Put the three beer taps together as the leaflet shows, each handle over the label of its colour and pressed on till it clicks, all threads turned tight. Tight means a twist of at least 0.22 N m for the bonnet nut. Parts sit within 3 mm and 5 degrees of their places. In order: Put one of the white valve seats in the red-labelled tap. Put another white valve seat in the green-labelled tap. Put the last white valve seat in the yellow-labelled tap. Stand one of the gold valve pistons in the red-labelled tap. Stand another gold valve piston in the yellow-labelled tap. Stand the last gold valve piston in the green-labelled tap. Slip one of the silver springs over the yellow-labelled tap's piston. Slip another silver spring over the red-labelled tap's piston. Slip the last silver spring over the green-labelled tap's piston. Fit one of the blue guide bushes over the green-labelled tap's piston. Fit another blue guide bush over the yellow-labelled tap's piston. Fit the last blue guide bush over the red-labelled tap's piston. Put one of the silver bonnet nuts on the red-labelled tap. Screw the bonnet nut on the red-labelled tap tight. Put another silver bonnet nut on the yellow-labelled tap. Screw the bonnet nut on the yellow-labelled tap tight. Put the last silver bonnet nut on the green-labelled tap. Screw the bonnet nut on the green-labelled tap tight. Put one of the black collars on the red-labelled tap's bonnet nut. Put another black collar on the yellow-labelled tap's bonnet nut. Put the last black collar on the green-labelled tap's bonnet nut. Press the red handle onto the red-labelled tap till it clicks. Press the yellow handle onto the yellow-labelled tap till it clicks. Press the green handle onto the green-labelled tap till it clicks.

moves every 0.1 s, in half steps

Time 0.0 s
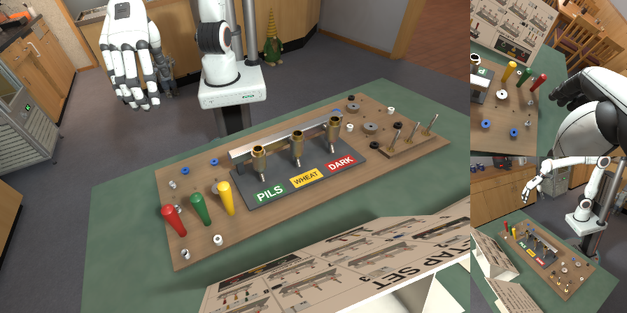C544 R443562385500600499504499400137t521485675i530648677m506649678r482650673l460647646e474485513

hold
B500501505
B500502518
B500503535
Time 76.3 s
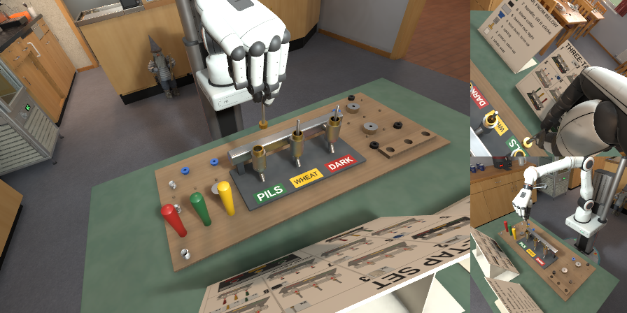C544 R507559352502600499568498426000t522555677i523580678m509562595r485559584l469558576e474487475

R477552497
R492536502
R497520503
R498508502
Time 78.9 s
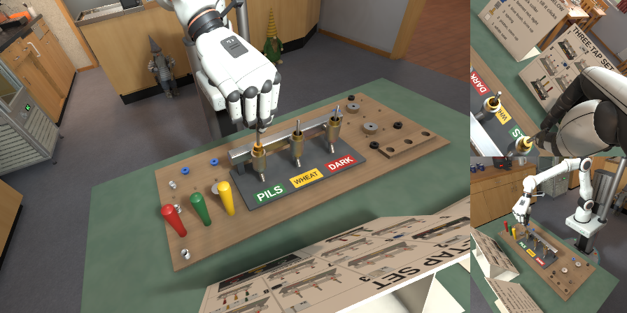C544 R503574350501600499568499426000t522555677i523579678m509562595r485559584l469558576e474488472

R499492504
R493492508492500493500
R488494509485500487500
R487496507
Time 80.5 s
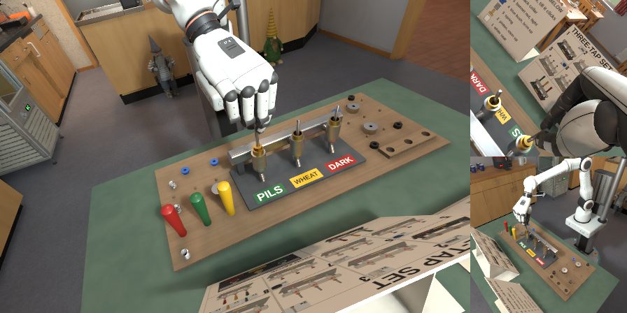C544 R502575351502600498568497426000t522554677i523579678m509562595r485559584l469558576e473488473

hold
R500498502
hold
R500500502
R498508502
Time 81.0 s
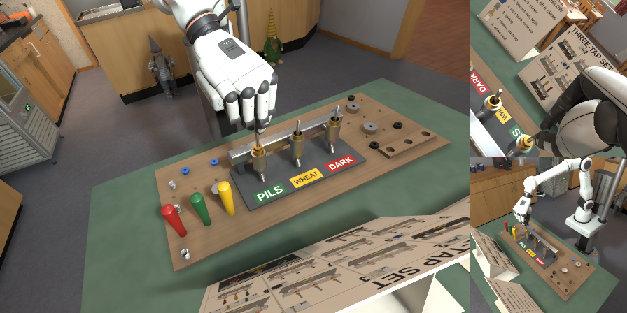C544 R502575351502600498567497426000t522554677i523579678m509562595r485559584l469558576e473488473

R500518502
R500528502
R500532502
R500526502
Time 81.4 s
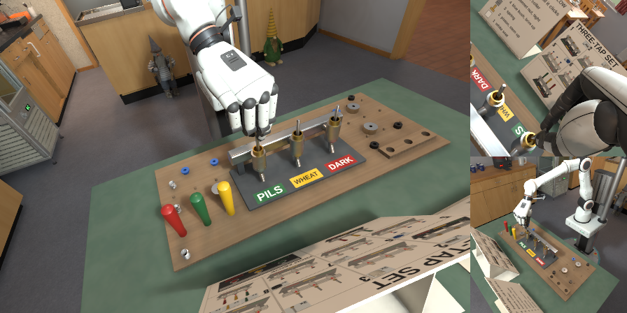C544 R502580351502600498568497426000t522554677i523579678m509562595r485559584l469558576e473488471

R498516502t500505499i500496499
R498506502t500502500i500499500
Rt500499500i500501500
Rt500498500
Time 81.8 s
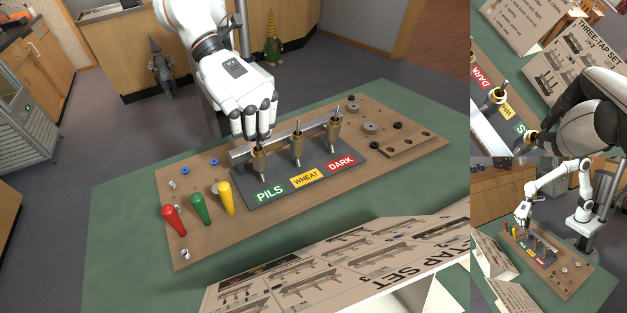C544 R502584351502600498567497426000t522554678i523580678m509562595r485559584l469558576e473488471

Rt500498500i500502500
Rt500498500
Rt500494500i499505500m500500502r500499502l500499501
Rt500495499m500498505r500499503l501498504
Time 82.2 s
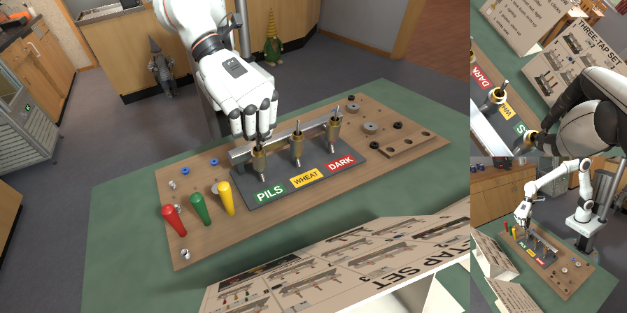C544 R502584351502600498567497426000t521551677i523581678m509562595r485559584l469558576e473488471

Rt500497499m500499508r500501505l501498504
Rm500500507r500501505l501498504
Rm500500503r500500503l501499503
Rm500501503r500500503
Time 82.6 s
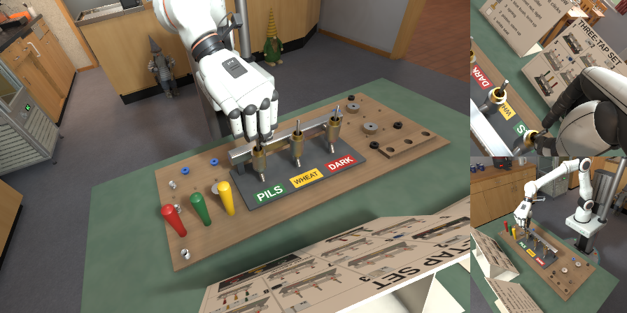C544 R502584351502600498567497426005t521548676i522585678m509561603r486559590l470555582e473488471

Rr500499502l501500502
Rr500499502l500500502
Rr500499502
R500496502r500499502
R500490502l501501501
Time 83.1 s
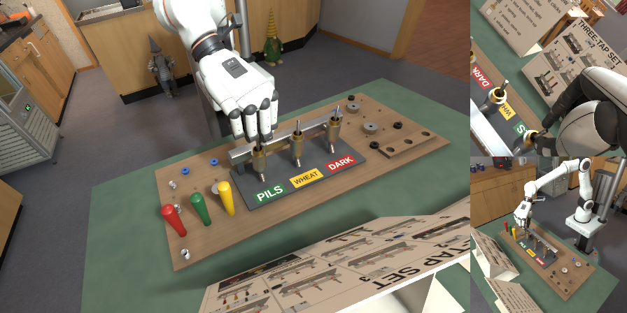C544 R502584351502600498567497426005t521548676i522585678m509562605r486558593l469555584e473488471

R498480502
R498468502
R498460502
R500466500
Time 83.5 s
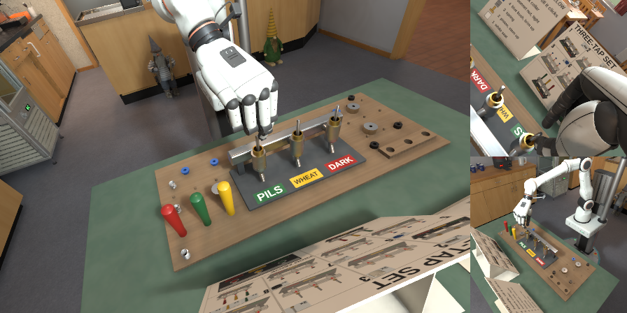C544 R502578351502600498567497426005t521548676i522585678m509562605r486557594l470556585e473488473

R500478500
hold
hold
hold
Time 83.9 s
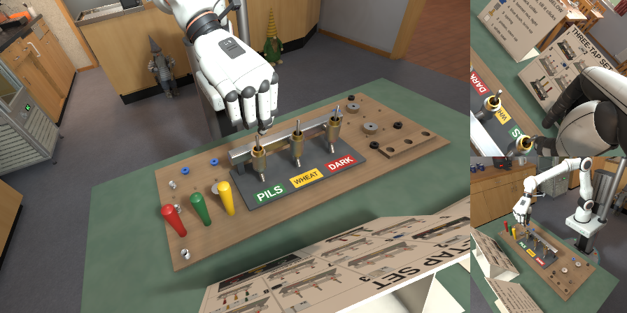C544 R502575350502600498568497426005t521548676i522585678m509562605r486557594l470556585e473488473

R498498502
hold
Rt500493502i500509502m499500506
Rt499475504i500527504m498503528
Rt500458503i504539503m497532559
Rt500447497i508545498m498576563
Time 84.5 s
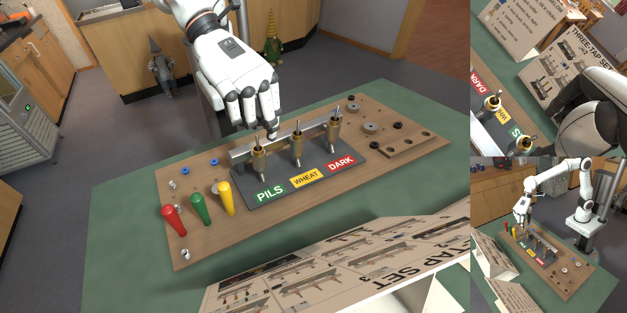C544 R502575350502600498568497426061t521515681i524619682m507577653r486557594l470556585e473488473

Rt501460494i507532496m500573540
Rt500478495i508523495m503552512
Rt500492498m503522500
hold
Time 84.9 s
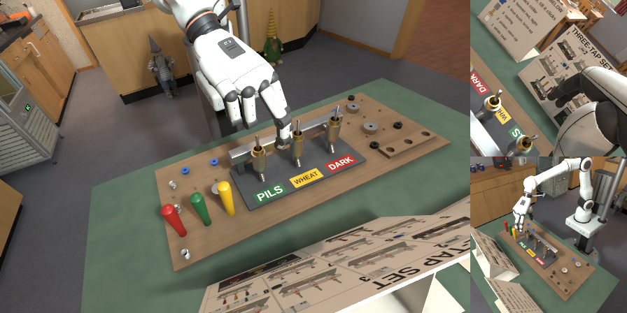C544 R502575350502600498568497426137t521484675i533648677m509646678r486557594l470556585e473488473

Rm500505500
hold
R497498503t500505501i500491501m500494500
R488500503500498500500t500510501i500485501m500488500
R474506504t500513501i500485501m500488500
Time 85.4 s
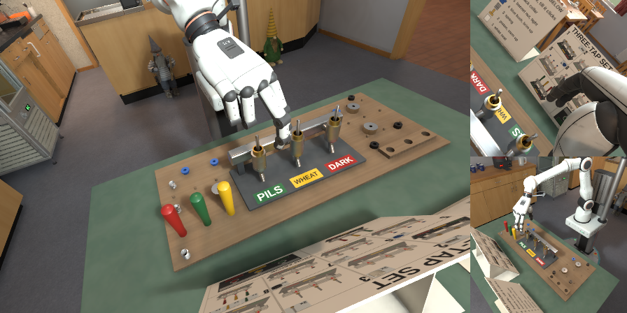C544 R501575351502600498568497427131t521489676i534639678m509643678r486557594l470556585e473488473

R458516503500496500500t500514500i500487500m500488500
R444528504500494500500t500513500i500487500m500488500
R431538505500492500500t500513500i500488500m500488500
R423542504500490500500t500514500i500488500m500488500
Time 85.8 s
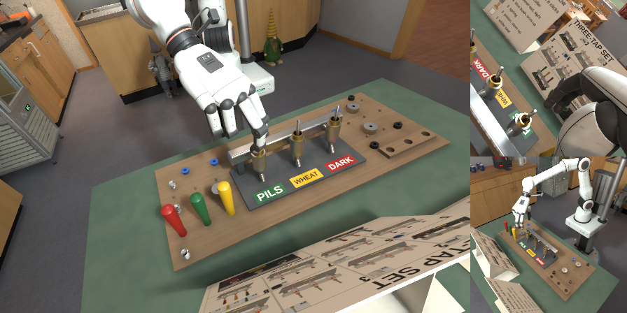C544 R490581351502600498571497430097t521506676i534622678m509627678r486557594l470556585e470488470

R421544505500490502500t500512500i500488500m500488500
R421544505500492502500t500511500i500488500m500488500
R422546507502492502500t500510500i500488500m500488500
R421544505502492502500t500510500i500488500m500488500
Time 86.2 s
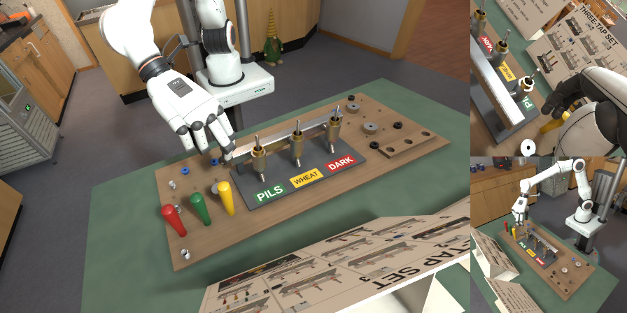C544 R474590352502600498575497434071t521519676i534609678m509614678r486557594l470556585e465491464

R423544504500492502500t500509500i500488500m500488500
R424544506500492502500t500509500i500488500m500488500
R422544507502492502500t500509500i500495500m500488500
R421544505502490502500t500510500i500495500m500489500
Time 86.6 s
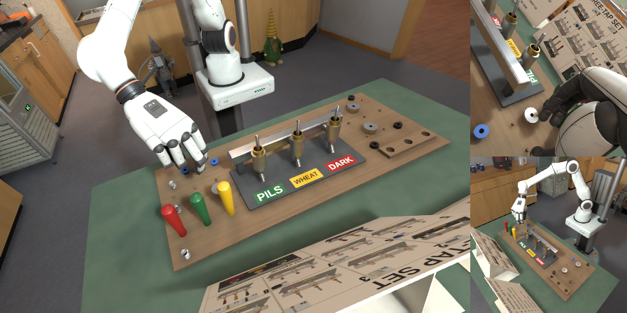C544 R455601353501600499580498440041t521532677i534593678m509597678r486557594l470556585e458496457

R425544504500490502500t500510500i500497500m500495500
R433540504500494502500t500500499i500498500m500499500
R444532506500494502500t500503499i500496499m500497499r500500497l500500497
R460520505t500503500i500499500m500499500r500499500l500499500
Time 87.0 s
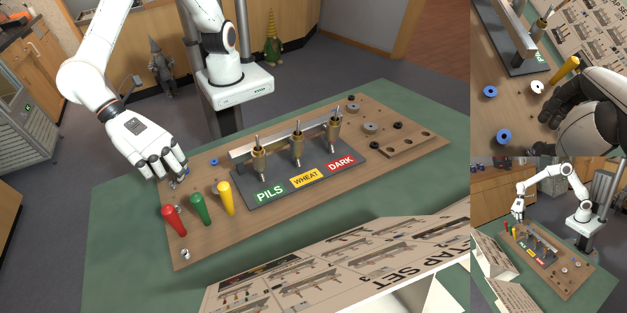C544 R442609353501600499583499445031t521539676i534590678m509591678r486557594l470556585e450501451

R476512503500498502500t500503501m500499500r500500501l500500501
R490504502t500503501
R497502503t500501500i500499500m500499500r500501500l500501500
Rt500502500i500501500m501500500
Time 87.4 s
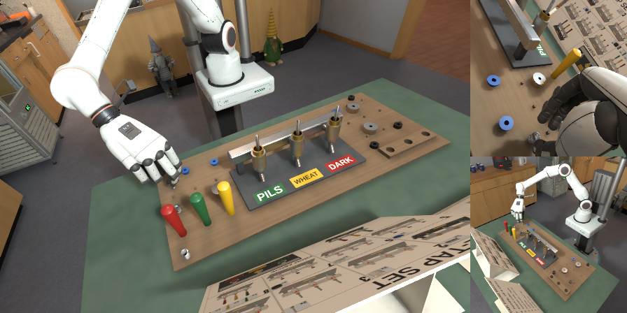C544 R437612353501600499584499446026t521542677i534589678m509590678r486557594l470556585e448503450

Rt500501500i500501500m501500500
Ri500501500m500501500l501499500
hold
hold
R502498502
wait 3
R503506503
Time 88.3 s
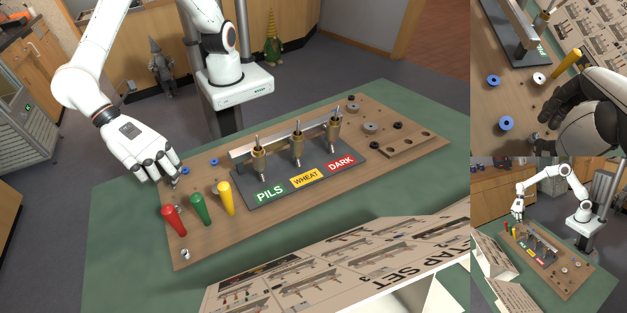C544 R437612353500600499584499446026t522543677i534590678m509590678r486557594l470555585e448503450

R503518503
R501532504
R501536504
R503530503
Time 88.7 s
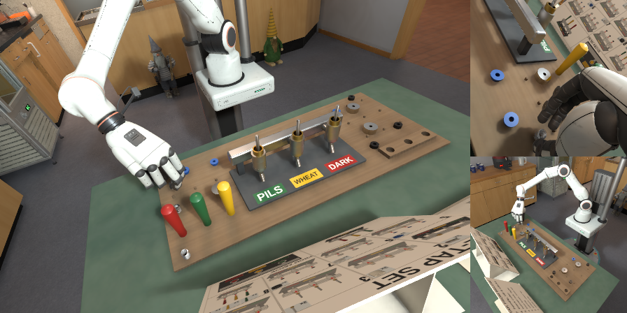C544 R437618354501600500584499446026t522543677i534590678m509590678r486557594l470555585e447504448

R501516504
R500506502
hold
hold
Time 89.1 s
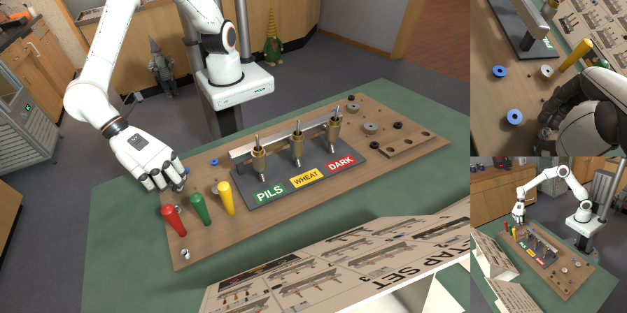C544 R437621354500600500584499446026t522543677i534590678m509590678r486557594l470555585e447505447

Rt500503500i500497500m500497500
Rt500505500i500495500m500495500
Rt500505500i500495500
Rt500505500i500495500m500495500
Rt500505500i500495500m500495500
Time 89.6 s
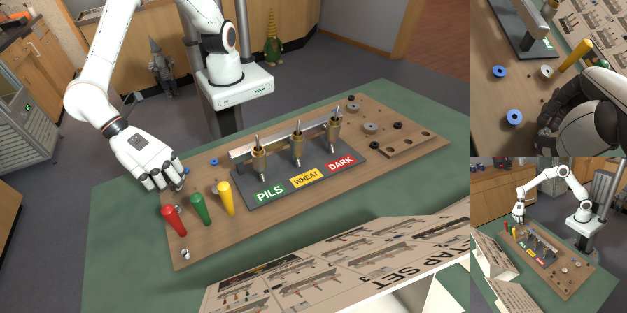C544 R437621354500600499584499446016t522548677i534585678m509585678r486557594l470555585e447505447

Rt499505500i500495500m500495500
Rt499500500i500495500m500499500
Ri500494500
Ri500494500m500500499
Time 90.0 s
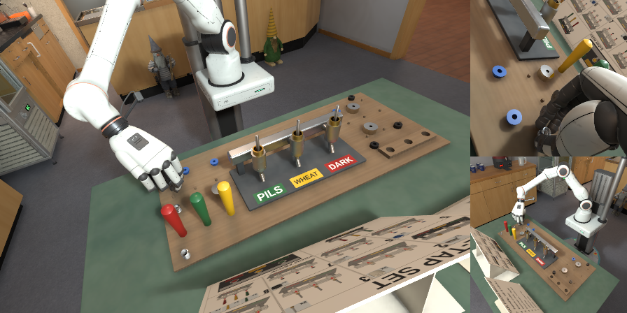C544 R437621354500600499584499446010t522550677i534578678m509583678r486557594l470555585e447505447

Rt500504499i500499499m500498499
Rt500507498i499500499m500497499r500500497l500501498
Rr500500496l500501497
Rr500500496l501500496
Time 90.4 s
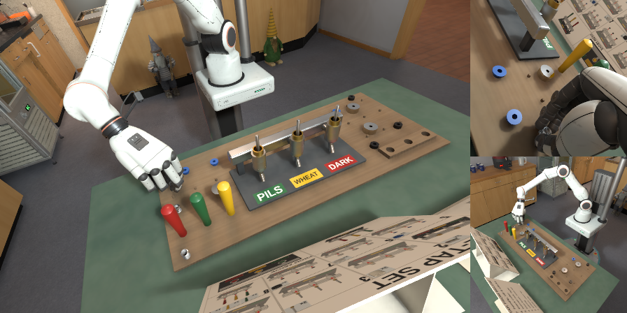C544 R437621354500600499584499446008t522552677i533577678m509583678r486557591l470556583e447505447

Rt500504499i500498499r500500496l501501496
Rr500501497l500501497
R500496502r500501497
R500486502
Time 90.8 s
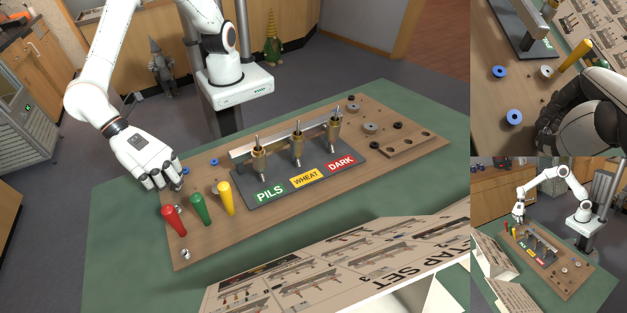C544 R437621354500600499584499446007t522551677i534577677m509583678r486558587l470557579e447505447

R503474503
R513458501
R529444500
R553436499
